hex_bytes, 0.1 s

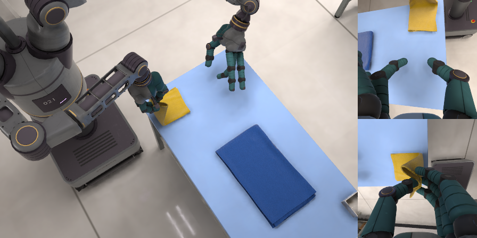R -182 1453 680, 9 99 4, -88 10 -46, 2, tips 0 -10 230, 37 5 232, 0 20 237, -37 6 232. L 108 1480 862, -41 81 -43, -54 17 83, 65, tips 0 48 232, 37 -164 206, 0 -45 235, -37 -164 206. Camera 2396, -4 93 37, 100 5 0

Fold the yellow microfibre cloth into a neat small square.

7FE7D88167EA7FB802FFF800800800800800800800800800800800800800800800800800800ADD800800800800800800800800800800800800
